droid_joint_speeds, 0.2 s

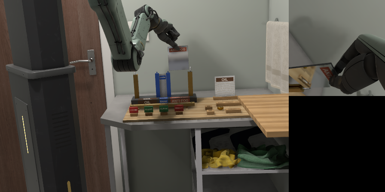R joints -41 29 94 -27 -70 -19, 683 382 292, 56 -33 -76, 67 72 18, 0, tips 19 45 148, 22 62 150, 8 54 76, -13 52 67. Torso joints 721. Base. Camera -390 -937 444, 53 82 -23, 83 -56 -7

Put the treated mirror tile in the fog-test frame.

[0.00, -0.01, -0.04, -0.03, 0.03, 0.06, 1.00, 0.000, 0.000, 0.000, 0.000, 0.000, 0.000, 0.000, 0.000, 0.000, 0.000, 0.000, 0.000, 0.000, 0.000, 0.000, 0.00]
